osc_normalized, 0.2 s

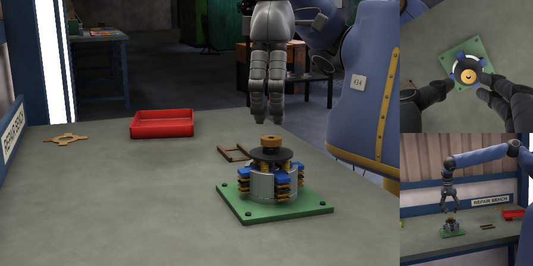R 698 270 169, 1 0 -100, 71 71 0, 39, tips 0 -32 176, 15 29 177, -15 29 177. Base. Camera 1172 902 347, -45 -85 -27, -88 48 -4

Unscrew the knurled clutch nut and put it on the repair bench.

[0.001, 0.004, 0.000, 0.001, 0.002, -0.055, 0.39, 0.000, 0.000, 0.000, 0.000, 0.000, 0.000, 0.000, 0.000, 0.000, 0.000, 0.000, 0.000]
